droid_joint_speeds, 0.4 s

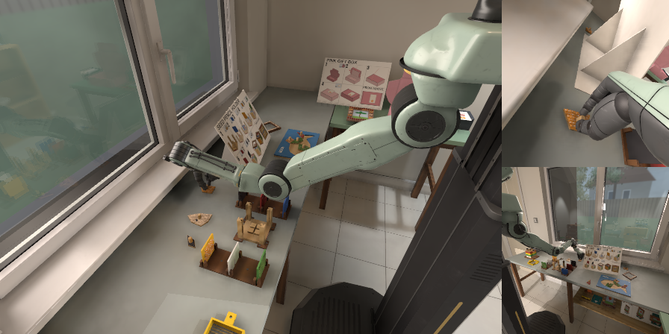R joints 6 44 55 -38 -102 91, 716 -198 37, 0 0 -100, -26 -97 0, 2, tips 19 39 149, 22 68 150, 8 53 86, -13 49 76. Torso joints 553. Base. Camera 280 617 779, 23 -78 -59, -96 -27 -2

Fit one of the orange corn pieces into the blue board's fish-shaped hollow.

[-0.11, -0.18, 0.65, -0.07, -0.23, -0.47, 1.00, 0.000, 0.000, 0.000, 0.000, 0.000, 0.000, 0.000, 0.000, -0.003, 0.000, 0.001, -0.003, 0.000, 0.000, 0.000, 0.000]
